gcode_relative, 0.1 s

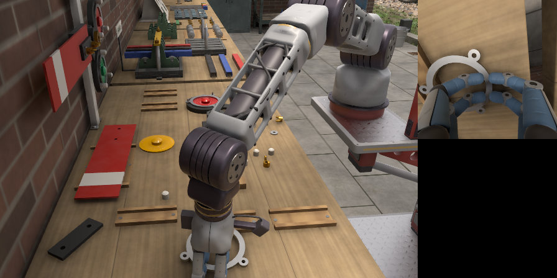R 786 530 1, 0 -11 -99, 24 96 -11, 6, tips 19 -12 130, 18 10 131, -18 11 131, -18 -11 131. Base. Camera 833 1011 522, -8 -88 -47, -100 9 -1

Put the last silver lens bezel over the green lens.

G91 G1 X-0.6 Y-0.9 Z4.5 A0.0 B0.0 C0.0 S0.0
